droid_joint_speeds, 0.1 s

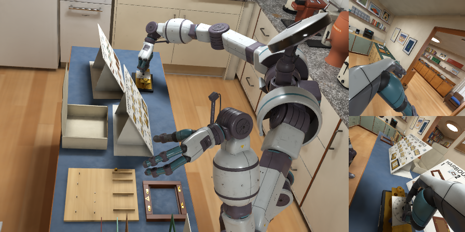R joints 86 58 -96 36 142 -80 -106, 686 -664 92, 2 6 -100, 30 95 7, 0, tips 25 44 134, 27 70 136, 9 55 83. L joints 29 52 42 135 25 -104 91, 470 636 609, 90 3 -44, -2 -99 -11, 119, tips 21 14 152, 30 -130 154, 6 -130 154. Torso joints 551. Base. Camera 417 1549 1396, 1 -81 -58, -98 -12 15

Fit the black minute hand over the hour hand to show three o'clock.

[-0.02, -0.01, 0.01, -0.03, 0.00, 0.00, -0.02, 1.00, 0.000, 0.000, 0.000, 0.000, 0.000, 0.000, 0.000, 0.000, 0.000, 0.00, 0.00, 0.00, 0.00, 0.00, 0.00, 0.00, 0.00, 0.000, 0.000, 0.000, 0.000, 0.000, 0.000, 0.000, 0.000, 0.000, 0.000, 0.000, 0.000, 0.00]
